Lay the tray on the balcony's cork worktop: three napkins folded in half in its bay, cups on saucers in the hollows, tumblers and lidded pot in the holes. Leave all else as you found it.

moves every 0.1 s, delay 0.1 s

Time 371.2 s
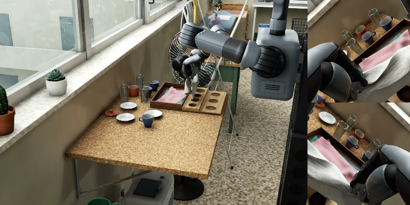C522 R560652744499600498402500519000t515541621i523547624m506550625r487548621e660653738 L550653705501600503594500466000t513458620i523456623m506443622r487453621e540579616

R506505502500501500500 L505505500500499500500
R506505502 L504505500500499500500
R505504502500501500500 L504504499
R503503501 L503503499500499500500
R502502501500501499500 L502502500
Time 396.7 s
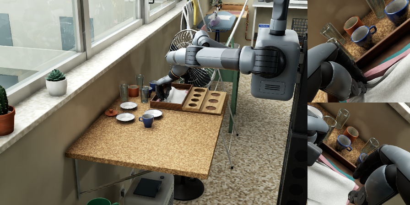C522 R540660753500600497402500522023t517527623i525567625m506567625r486567621e647648747 L515686722501600503595500468000t515462624i524450625m506451625r487452621e547604630

L501497499
L502494499m500512493
L502492499t507473485
L501492499
L501492500
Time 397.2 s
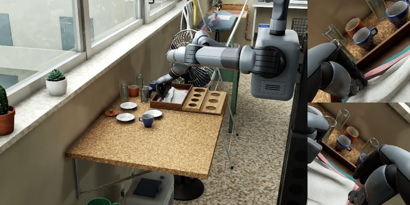C522 R540660753500600497402500522023t517527623i525567625m506567625r486567621e647648747 L515683721501600503595500468000t514454621i523455623m506451626r487452621e546602629

L502493500t507473486
L501495500
Lt503505502i500494501m500499498r500496500
hold
Lt504498500i500499500m500501498
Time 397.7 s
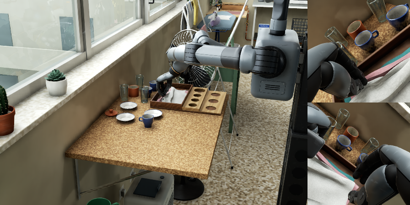C522 R540660753500600497402500522023t517527623i525567625m506567625r486567621e647648747 L516681721501600503595500468000t514456622i524450624m506448625r487450621e545601628

Lt505479490i499513494m500508495r500499500
Lt504486494i499509496m500506497
Lt503495498i500504498m500503498
Lt502504500i500499500m500501499
L501500499t502504500i500498500m500500499
L501500497t501509501i501493502m500495501r500495500
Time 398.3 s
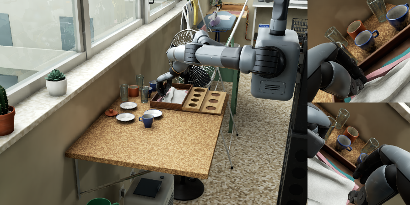C522 R540660753500600497402500522023t517527623i525567625m506567625r486567621e647648747 L516681721501600503595500468000t514456621i524449624m506448625r487448621e545601628

L500500496t501516501i501485502m500490501r499493500
L501500494t500519501i502484501m500486500r499488500
L501501493t500513501i501486501m500488500r499492499
L501501492i501494499m500492499r499491500e495501492
L501501493t501502501m500497500
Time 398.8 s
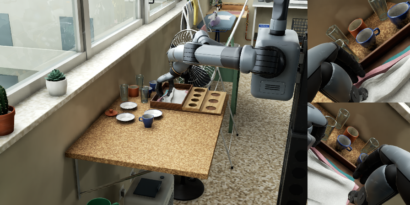C522 R540660753500600497402500522023t517527623i525567625m506567625r486567621e647648747 L516681719501600503595500468024t515474622i525433626m506435625r486438621e544600626

L502500494t501500500i500501499
L501500494499500500500t501499500r500498500
L501500496
L501500497
Li500501499m500501499
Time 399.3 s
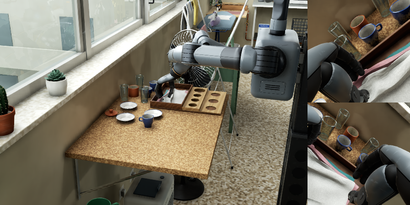C522 R540660753500600497402500522023t517527623i525567625m506567625r486567621e647647747 L517682716501600502595500468027t516475623i525431625m506431625r486432621e542600623

hold
Li500501500
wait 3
L500501500
L500502500
L500503500
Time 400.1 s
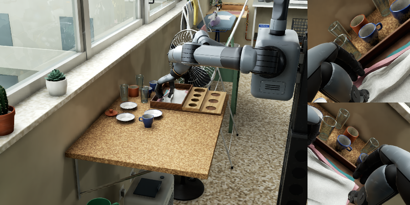C522 R540660753500600497402500522023t517527623i525567625m506567625r486567621e647647747 L517682716501600502595500468026t516475623i525433625m506433624r486432621e542600623

L500505500
L500506500
L500506500
L500505500
L500505500
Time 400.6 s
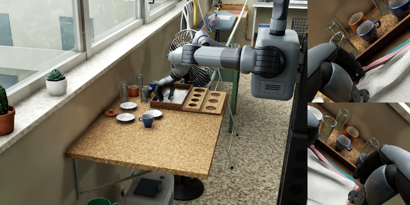C522 R540660753500600497402500522023t517527623i525567625m506567625r486567621e647647747 L517685716501600502595500468026t516475623i525433625m506433624r486432621e543602624

L500506500
L500506500
L500505500501500500500
L500503500
L500502500
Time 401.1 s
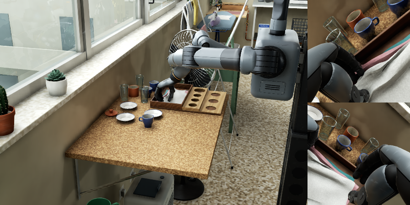C522 R540660753500600497402500522023t517527623i525567625m506567625r486567621e647647747 L517688716501600503595500468026t516475623i525433625m506433624r486432621e543603624

hold
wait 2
L500501500t501496501i499506500m500505501r500505500
hold
L500502500t501496500i499506500m500505500r500505500
Lt500495500i499506500m500506500r500505500
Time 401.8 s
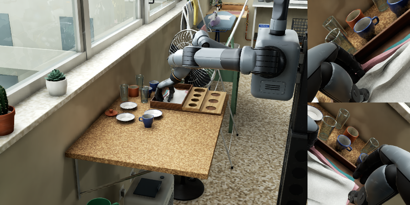C522 R540660753500600497402500522023t517527623i525567625m506567625r486567621e647647747 L517688716501600503595500468018t517472624i525437625m506437625r486436621e543604625

L499501500t500495500i499506500m500506500r500505500
Li499507500m500506500r500505500
L499500500t500495499i499507499m500507499r500505500
L499500500t500493499i499507499m500507499r500505500
L499500500i499507499m500508499r500505500
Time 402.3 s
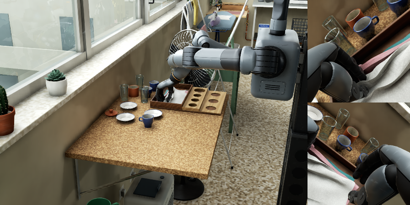C522 R540660753500600497402500522023t517527623i525567625m506567625r486567621e647647747 L516689716501600503595500468007t517468624i524446625m506443626r487443621e543604625

L499500500t500498499m500503498r500505500
L499500500t500496499i500503499m500503499r501507500
L499501500t501491497i500505498m500503498
L499501500t501488497i500505498m500505498
L499500500
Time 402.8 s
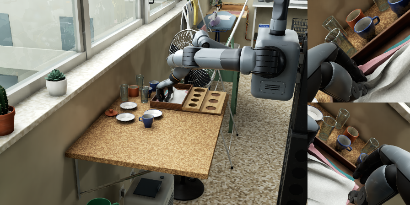C522 R540660753500600497402500522023t517527623i525567625m506567625r486567621e647647747 L516689716501600503595500468000t517465623i524449625m506448625r487452621e543604625

L499500500
L498500501
hold
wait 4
L499501500
hold
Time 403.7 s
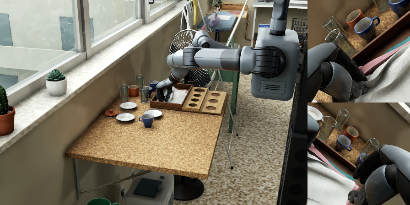C522 R540660753500600497402500522023t517527623i525567625m506567625r486567621e647647747 L515689716501600503595500468000t517464624i524449625m506448625r487453621e543604625

hold
L500500499
hold
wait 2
Lt501487496i499509497
Lt503477491i499514494m500507497
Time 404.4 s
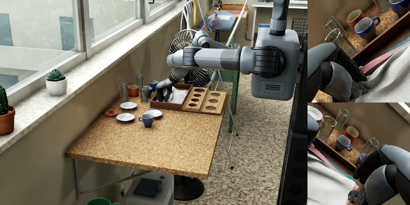C522 R540660753500600497402500522023t517527623i525567625m506567625r486567621e647647747 L515689716501600503595500468000t517464624i524449625m506448625r487453621e543604625

Lt504467484i498520490m500510494
Li498520490m500511494
Lt504467484
L500500500
L500497500
L501494500t504467484
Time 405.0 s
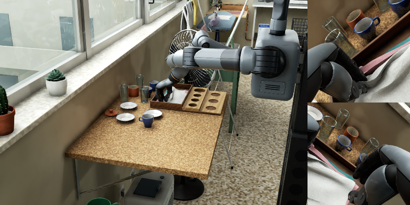C522 R540660753500600497402500522023t517527623i525567625m506567625r486567621e647647747 L515688716501600503595500468000t517464623i524449625m506448625r487453621e543604625

L501492499i498521490
L502491500
L502491500
L501491499
L501492499
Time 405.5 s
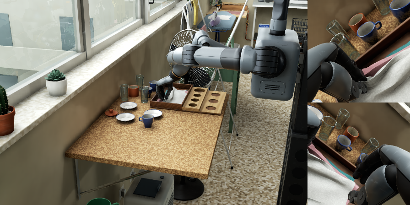C522 R540660753500600497402500522023t517527623i525567625m506567625r486567621e647647747 L516684716501600503595500468000t517464623i524449625m506448625r487453621e542601624

L501492500
L502492500
L502492499
L501495499
hold
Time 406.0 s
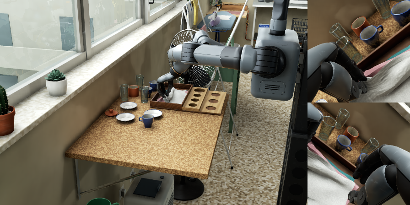C522 R540660753500600497402500522023t517527623i525567625m506567625r486567621e647647747 L517680716501600503595500468000t517464623i524449625m506448625r487453621e542599623

hold
hold
hold
L502496499
L503491499
L504485499
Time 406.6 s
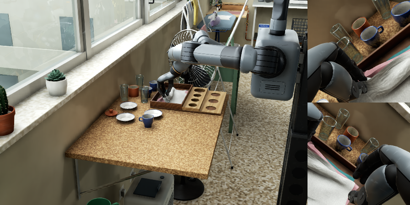C522 R540660753500600497402500522023t517527623i525567625m506567625r486567621e647647747 L517678716501600503595500468000t517464623i524449625m506448625r487453621e541598623

L507482498
L507480498499500500500
L507480498
L507480498
L506480498
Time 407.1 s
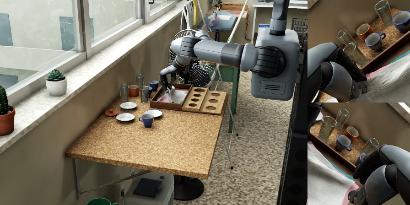C522 R540660753500600497402500522023t517527623i525567625m506567625r486567621e647647747 L521668715501600502595500468000t517464623i524449625m506448625r487453621e541591621

L506480498
L506480498
L506480498
L506480498
L506482499
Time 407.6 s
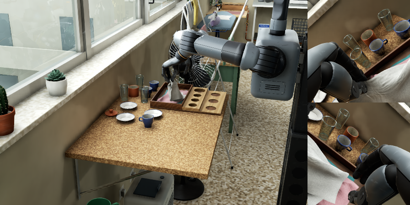C522 R540660753500600497402500522023t517527623i525567625m506567625r486567621e647647747 L524657714501600502595500468000t517464623i524449625m506448625r487453621e540585618

L504484499
L503489499
L502492499
hold
hold
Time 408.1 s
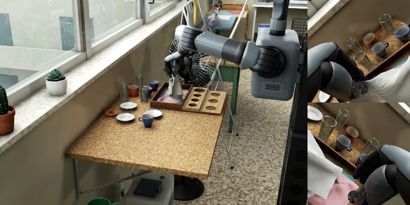C522 R540660753500600497402500522023t517527623i525567625m506567625r486567621e647647747 L525651713501600502595500468000t517464623i524449625m506448625r487453621e540582617

hold
hold
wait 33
L501495499
L501490499
L502485498
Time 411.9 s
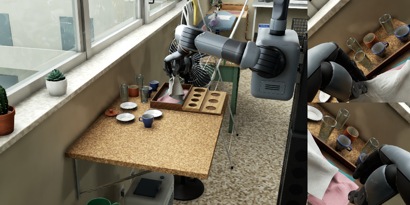C522 R540660753500600497402500522023t517527623i525567625m506567625r486567621e647647747 L525650713501600502595500468000t517464623i524449625m506448625r487453621e540581617

L502481497
L502479497
L502479498
L502479498
L502480498
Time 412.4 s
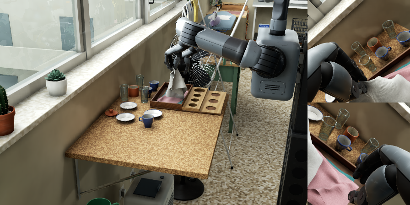C522 R540660753500600497402500522023t517527623i525567625m506567625r486567621e647647747 L526640712501600502595500468000t517464623i524449625m506448625r487453621e541576615

L503480498
L503480497
L502481497
L501483498
L501488499500500499500
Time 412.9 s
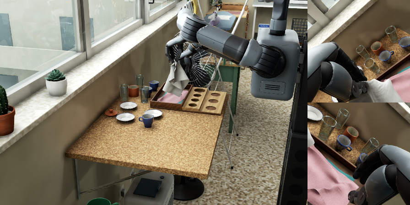C522 R540660753500600497402500522023t517527623i525567625m506567625r486567621e647647747 L527629711501600502595500468000t517464623i524449625m506448625r487453621e542571613

L501492499
hold
L500499500
hold
hold
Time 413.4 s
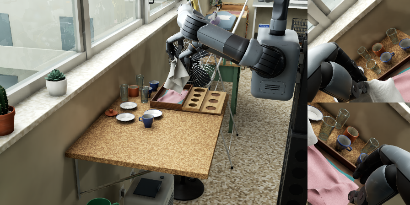C522 R540660753500600497402500522023t517527623i525567625m506567625r486567621e647647747 L528626711501600502595499468000t517464623i524449625m506448625r487453621e542570613

hold
hold
hold
hold
hold
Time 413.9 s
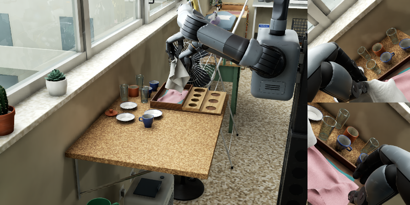C522 R540660753500600497402500522023t517527623i525567625m506567625r486567621e647647747 L528626711501600502595499468000t517464623i524449625m506448625r487453621e542571613

hold
hold
hold
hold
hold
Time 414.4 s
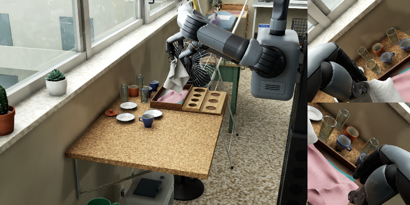C522 R540660753500600497402500522023t517527623i525567625m506567625r486567621e647647747 L528626711501600502595499468000t517464623i524449625m506448625r487453621e542571613

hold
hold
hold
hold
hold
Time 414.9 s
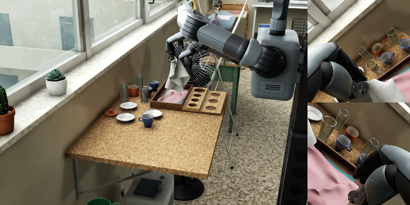C522 R540660753500600497402500522023t517527623i525567625m506567625r486567621e647647747 L528626711501600502595499468000t517464623i524449625m506448625r487453621e542571613

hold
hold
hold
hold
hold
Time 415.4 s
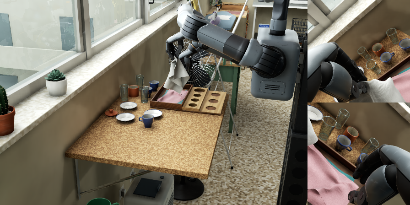C522 R540660753500600497402500522023t517527623i525567625m506567625r486567621e647647747 L528626711501600502595499468000t517464623i524449625m506448625r487453621e542571613

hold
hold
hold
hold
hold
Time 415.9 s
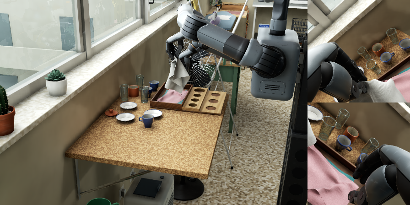C522 R540660753500600497402500522023t517527623i525567625m506567625r486567621e647647747 L528626711501600502595499468000t517464623i524449625m506448625r487453621e542571613

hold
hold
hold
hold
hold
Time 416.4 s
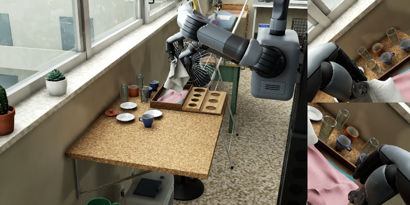C522 R540660753500600497402500522023t517527623i525567625m506567625r486567621e647647747 L528626711501600502595499468000t517464623i524449625m506448625r487453621e542571613

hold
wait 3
L503500494
R501499499 L506500488
R502498497 L508500481
R502498495 L511500477e494499480
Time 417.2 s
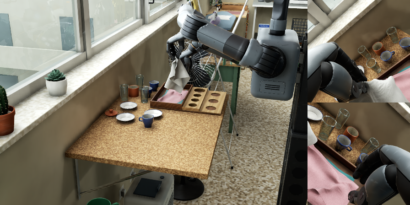C522 R540660753500600497402500522023t517527623i525567625m506567625r486567621e647648747 L529626708501600502595499468000t517463623i524449625m506448625r487453621e541569609

R502499494 L511500475500500500500
R503499494500499500500 L510501475
R503499494 L510501475500500500500
R502499494 L510501475
R502499493 L509501474
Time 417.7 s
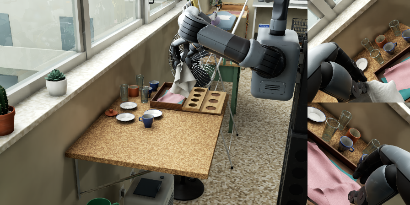C522 R542660750499600498402500521023t517527623i525567625m506567625r486567621e648648747 L535627694501600503595500468000t517463623i524449625m506448625r487453621e538568597

R503499492 L509502474
R503500492 L509503474
R503500491 L508504474
R503500490 L508506474
R503500489 L508508474
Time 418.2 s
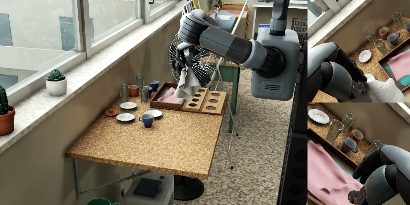C522 R543660746499600498402500521023t517527623i525567625m506567625r486567621e649648746 L540628681501600503595500468000t517463623i524449625m506448625r487453621e538567587

R503500488 L508509473
R503500487 L506509474
R502499486 L504509475
R502500485 L501510476
R503500482 L498511478
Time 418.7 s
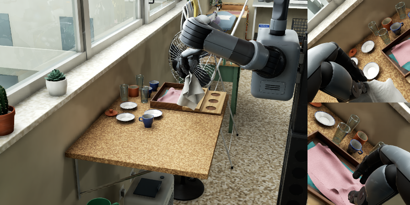C522 R545659739499600498402500521023t517527623i525567625m506567625r486567621e650650745 L544633666501600503595500468000t517463623i524449625m506448625r487453621e539569572

R504501480 L496512478
R503501476 L496512479
R503503472 L496513480
R503503471 L495515480
R503503472 L494516480
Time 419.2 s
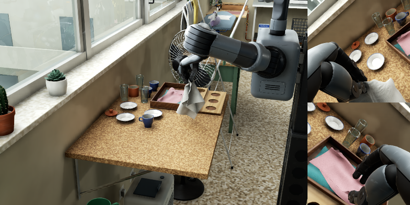C522 R546660727499600498402500521023t517527623i525567625m506567625r486567621e650651743 L542639656501600503595500468000t517463623i524449625m506448625r487453621e541571562

R503503474 L493516481
R502503477 L493516481
R502502479e493512488 L491517482
R501502479e490524473 L490517482
R501502479e489528466 L488517482
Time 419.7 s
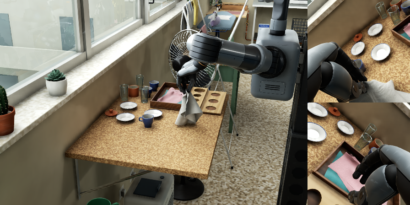C522 R548662713499600497402500522023t517527623i525567625m506567625r486567621e646658737 L538649644501600503595500468000t517463623i524449625m506448625r487453621e546576549

R501503480e491522469 L487517483500500501500
R501503480e493516475 L487518483
R501503482e494511482 L487518483
R501503483e495506489 L488517483
R501503483e496503493 L488516483
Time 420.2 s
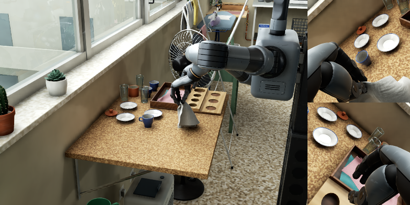C522 R548663703499600497402500522023t517527623i525567625m506567625r486567621e643665725 L531658636500600503595500468000t517463623i524449625m506448625r487453621e551579542

R501503482 L488517483
R500503482 L488517483
R500503484 L488517482
R500503485 L488516483
R501503486 L488514485
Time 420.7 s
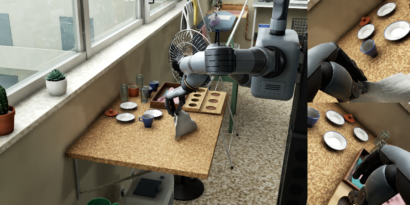C522 R549665693499600497402500522023t517527623i525567625m506567625r486567621e640667722 L524668625500600503595500468000t517463623i524449625m506448625r487453621e556582535

R501502488 L490513487
R500501491 L493510490
R500501494 L495507493
hold
L500501499
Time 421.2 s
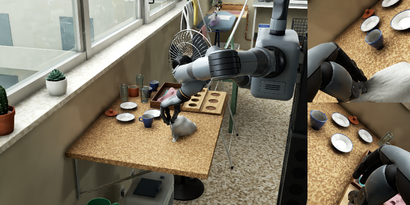C522 R549666688499600497402500522023t517527623i525567625m506567625r486567621e639668721 L520674620500600503595500468000t517463623i524449625m506448625r487453621e558583533

R500500500
hold
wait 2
R499501496t500494500i501506500m500506500r499506500 L498500497
R498502491t500491500i501509500m500509500r499509500 L496501493
R497503485 L493502489
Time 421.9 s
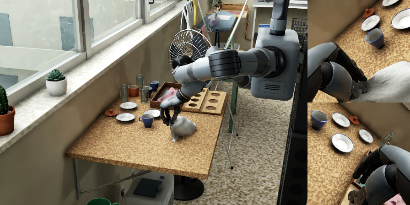C522 R549667687500600497402500522029t517525623i526570625m506570625r485569621e638668720 L520674619500600503595501468000t517463623i524449625m506448625r487453621e559583532

R496503481t500495500 L491503486
R496504479501499500500r500502500 L490504485
R496504479 L491503485
R495504480 L491503486
R495504480 L491504485
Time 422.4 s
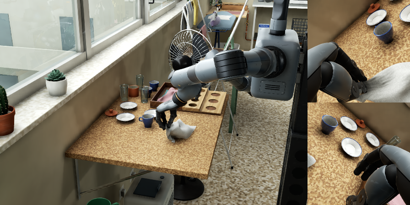C522 R546669677500600498402500521041t517518623i526576625m506576625r485576621e632669716 L515676611500600503595500468000t517463623i524449625m506448625r487453621e564582529

R495504480 L491504486500500499500
R494504480 L490503485
R494504480 L490503486
R495504480 L491504486
R495503482 L492504487
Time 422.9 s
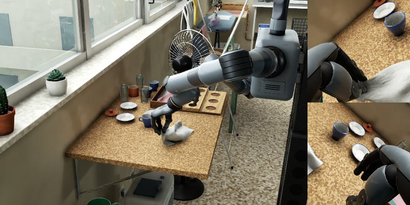C522 R543671666500600498402500521041t517518623i526576625m506576625r485576621e626670710 L510678603501600503595500468000t517463623i524449625m506448625r487453621e567582527

R496502485 L493503489
R497502489 L494502492
R498502492 L496501495
L498501497
L500500499
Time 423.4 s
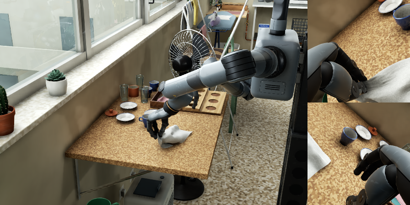C522 R542672659500600498402500521041t517518623i526576625m506576625r485576621e623670707 L507679599501600503595499468000t517463623i524449625m506448625r487453621e568582526

R500500500
hold
hold
hold
R497500496t500505500i500495500m500495500r500495500e495499501
R493500492e490498499
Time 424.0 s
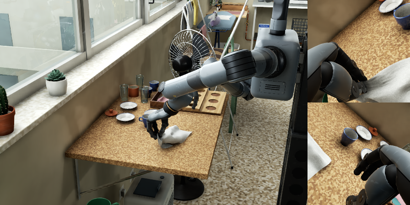C522 R541672659500600498402500521041t517518623i526576625m506576625r485576621e622670707 L507679598501600503595500468000t517463623i524449625m506448625r487453621e568582526

R488501488500501501500t500505500i500495500m500495500r500495500e483496499
R486503484t500503500m500499500r500497500e478493502 Le499497502
R485504483500501500500t501511498i500494499m500497499e475491503
R484505484t500501500i500498500m500499500e476489503
R484506485t500507498i500495499m500496499e477489503
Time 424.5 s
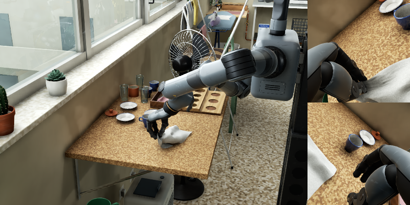C522 R534674651499600498403500523025t517527623i525568624m506570624r485570621e611666707 L507679598501600503595500468000t517463623i524449625m506448625r487453621e568581526

R485506485499501500500t499495501i500502500m500500501e478489504
R485507486m500501500e478488503
R484507487t500495501e479487502
R484508487m500501500e480487502
R485510488e482488501
